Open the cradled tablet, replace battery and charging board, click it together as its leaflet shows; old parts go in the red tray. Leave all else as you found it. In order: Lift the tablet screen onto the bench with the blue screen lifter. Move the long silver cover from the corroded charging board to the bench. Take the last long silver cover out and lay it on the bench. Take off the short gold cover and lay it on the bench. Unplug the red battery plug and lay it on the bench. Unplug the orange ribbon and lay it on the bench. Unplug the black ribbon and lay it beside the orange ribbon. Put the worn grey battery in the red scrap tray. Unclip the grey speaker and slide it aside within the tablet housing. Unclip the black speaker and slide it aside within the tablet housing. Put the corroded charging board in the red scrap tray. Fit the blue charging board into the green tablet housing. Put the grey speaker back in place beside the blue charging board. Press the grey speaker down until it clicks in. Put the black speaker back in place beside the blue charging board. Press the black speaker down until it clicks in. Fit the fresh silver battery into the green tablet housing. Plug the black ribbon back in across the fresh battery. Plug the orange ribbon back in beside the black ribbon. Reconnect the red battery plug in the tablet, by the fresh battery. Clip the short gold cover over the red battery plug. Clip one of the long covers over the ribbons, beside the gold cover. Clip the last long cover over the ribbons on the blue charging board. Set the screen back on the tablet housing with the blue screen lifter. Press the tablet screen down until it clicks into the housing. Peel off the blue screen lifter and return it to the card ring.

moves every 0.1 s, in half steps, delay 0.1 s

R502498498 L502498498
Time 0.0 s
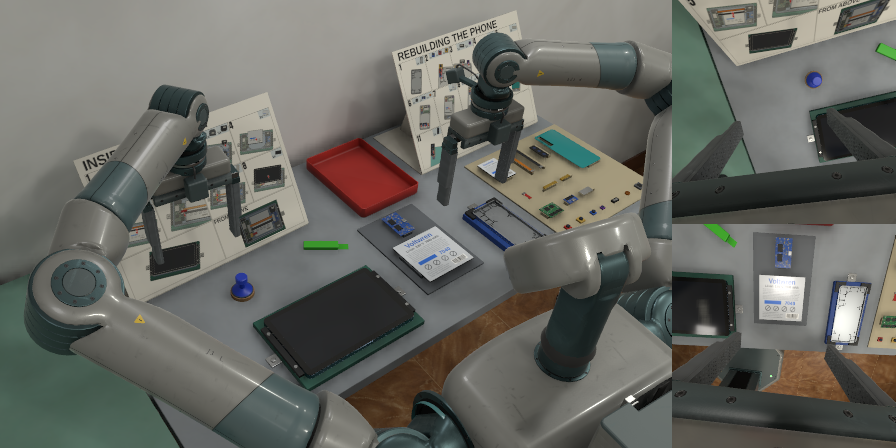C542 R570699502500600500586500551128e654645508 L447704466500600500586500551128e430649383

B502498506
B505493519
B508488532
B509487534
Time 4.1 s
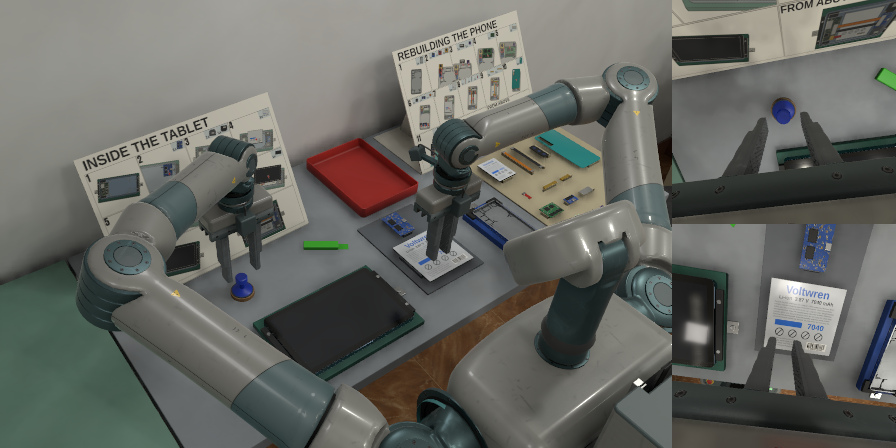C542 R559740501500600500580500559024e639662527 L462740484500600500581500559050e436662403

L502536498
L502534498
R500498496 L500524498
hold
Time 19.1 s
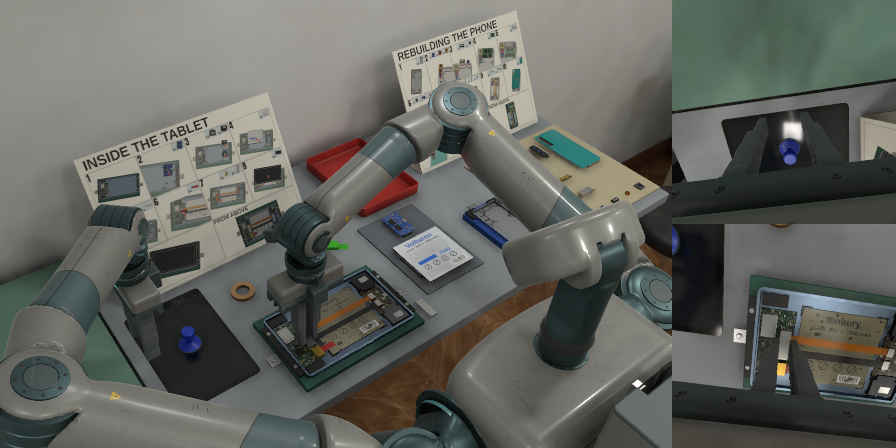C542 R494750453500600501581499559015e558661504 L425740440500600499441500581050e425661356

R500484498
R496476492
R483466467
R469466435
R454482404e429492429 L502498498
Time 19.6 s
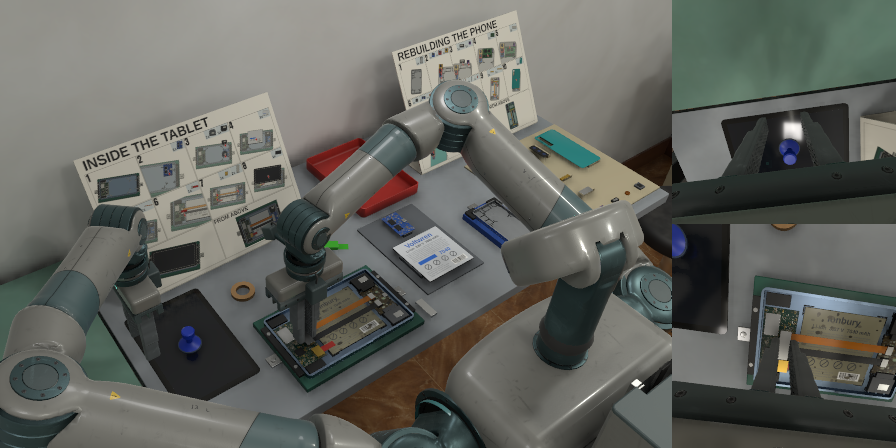C542 R493747451500600500581500559015e558660503 L425740440500600499441500581050e425661355

R447498388e418498414
R450524398
R463544420
R480548455
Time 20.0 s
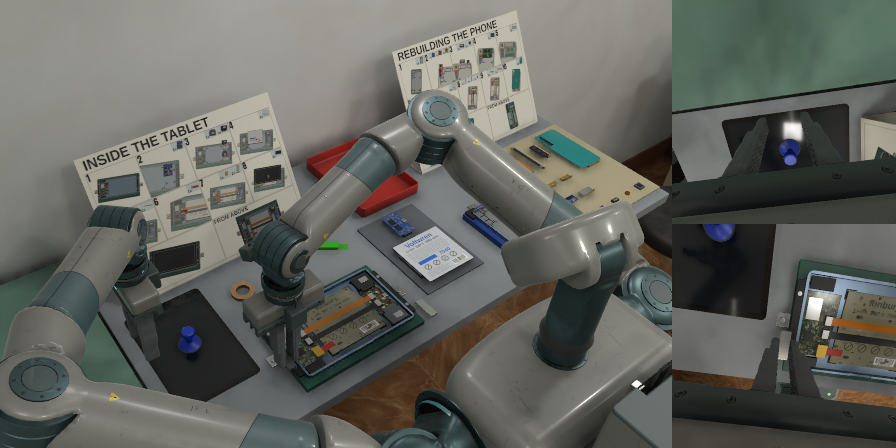C542 R485746435501600501581499559015e546659490 L424740439500600499441500581050e425661355

R493538480
R498522494
hold
R502502498
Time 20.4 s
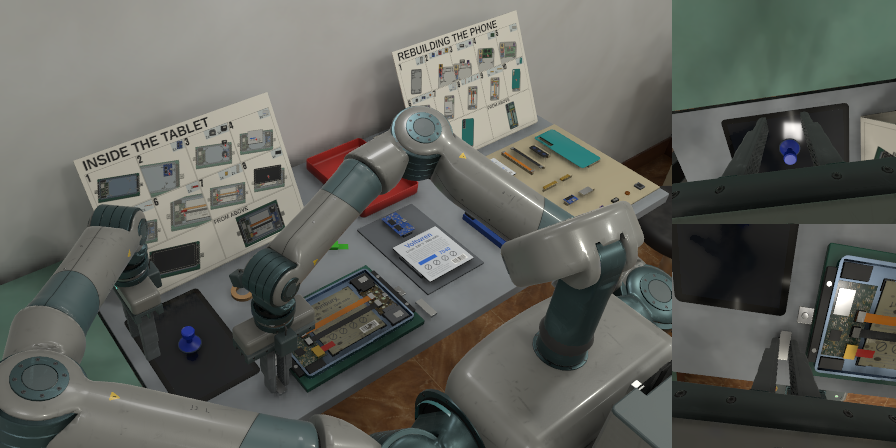C542 R482753429500600500581500559015e541663487 L425740440500600499441500581050e425661356

hold
hold
hold
R502476500500500500510
R506454504500500500509
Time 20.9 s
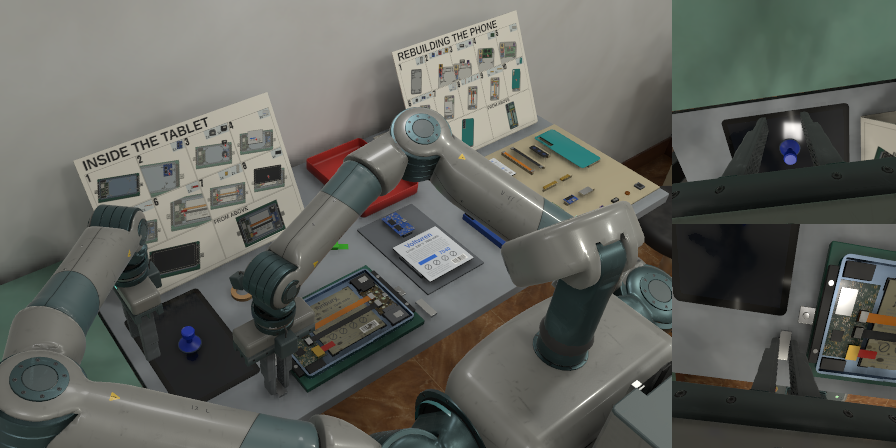C542 R482753429500600500581500559015e541663486 L425740440500600499441500581050e425661356

R523446519
R546454536
R570472557
R583488570e571482567
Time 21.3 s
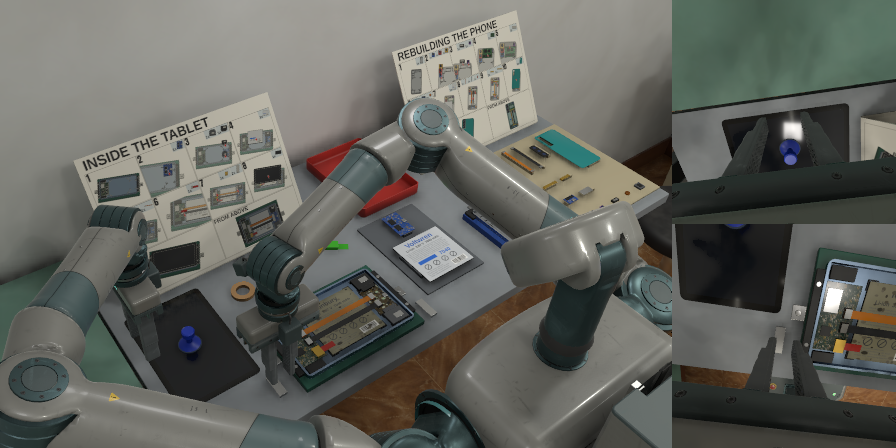C542 R485746431500600500581500559024e544659489 L424740439500600499441500581050e425661356

R579506568
R568518555
R545526534
R523524517
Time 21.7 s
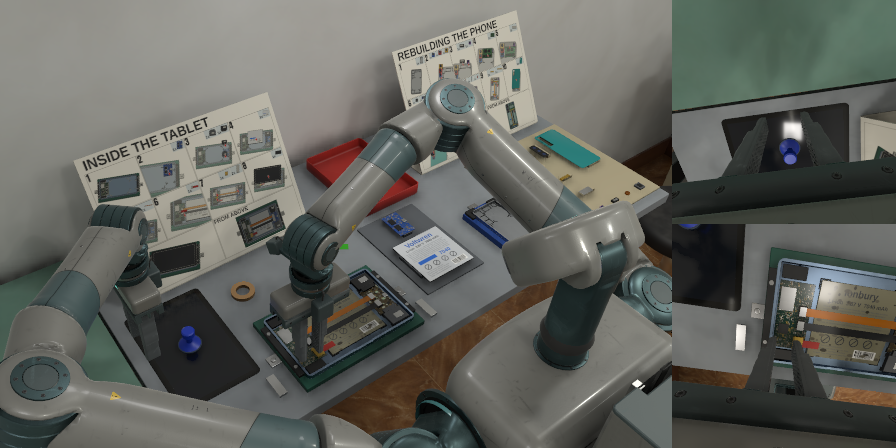C542 R497746442499600500581501559024e556657500 L425740440500600499441500581050e425661355

R510516504
R504508500
hold
hold
